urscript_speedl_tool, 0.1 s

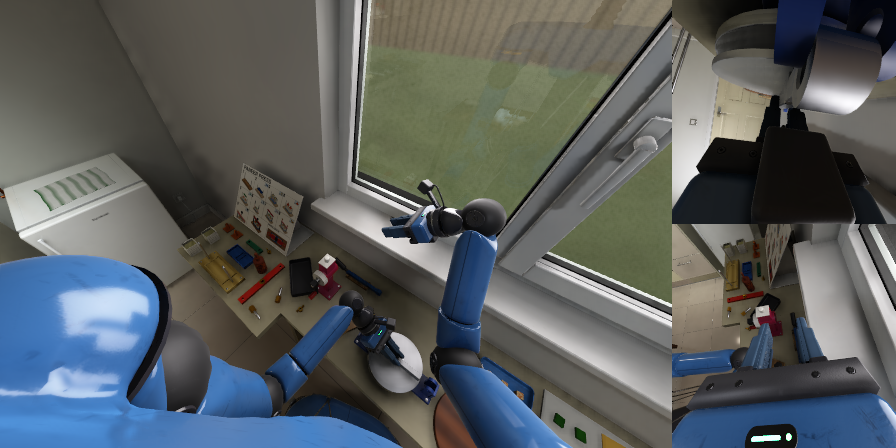R 153 450 420, -60 64 48, 63 1 77, 36. L 187 785 183, 63 58 -52, 64 -1 77, 15. Base. Camera 858, 0 72 69, 100 0 0

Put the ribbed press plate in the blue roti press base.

speedl(in_tool([0.000, 0.000, 0.000, 0.00, 0.00, 0.00]), a=5) # right
rq_move(159) # right
speedl(in_tool([0.035, 0.002, 0.019, 0.02, 0.03, 0.02]), a=5) # left
rq_move(255) # left
set_base([0.000, 0.000, 0.00])
